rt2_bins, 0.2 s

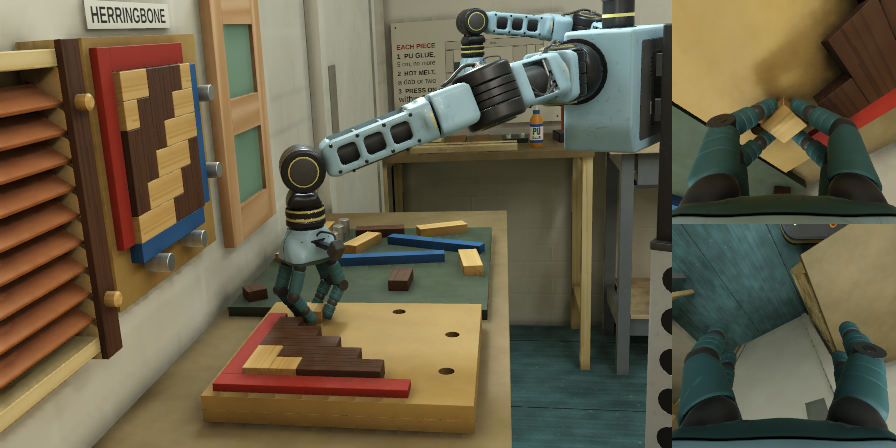R 493 -195 249, 0 0 -100, 0 100 0, 112, tips 19 -66 131, 19 66 131, -19 66 131, -19 -66 131. L 242 744 54, 0 0 -100, 29 96 0, 12, tips 19 14 131, 19 -14 130, -19 -15 130, -19 15 130. Base. Camera -513 1551 462, 63 -74 -24, -77 -64 -7

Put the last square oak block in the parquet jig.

0 128 128 128 128 128 128 0 128 128 128 128 128 128 128 128 128 128 128 128 128 128 128 128 128 128 254 129 132 129 127 122 130 127 121 130 127 136 131 128 128 128
